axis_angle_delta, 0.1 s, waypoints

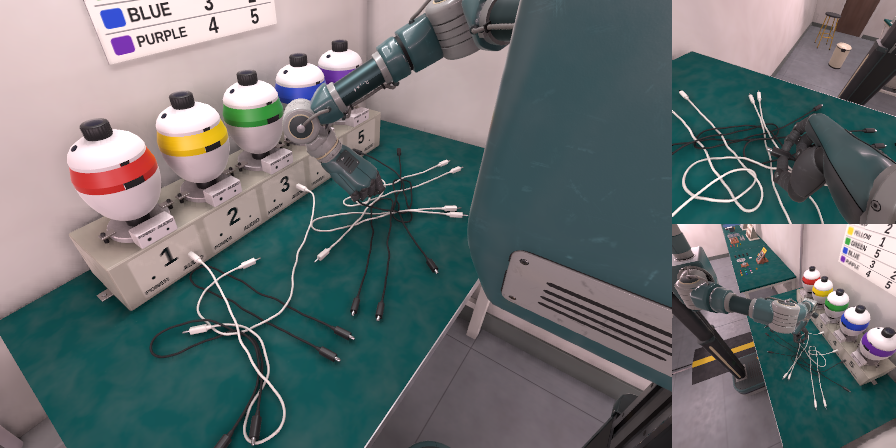R 459 -285 78, 12 -44 -89, -99 -2 -12, 0, tips 18 36 106, 19 56 109, 7 45 63, -10 43 56, -22 42 51. Base. Camera 63 285 538, 51 -59 -62, -78 -63 -3

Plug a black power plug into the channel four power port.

position: 3.8 -0.6 -0.1; rotation: 0.05 -0.05 1.00 26.5; thumb: 0.3 2.2 -1.5; index: 0.5 -2.2 -1.7; middle: 0.0 0.0 -0.1; ring: 0.0 0.1 -0.1; little: 0.1 -0.1 0.1
base: 0.0 0.0 0.0
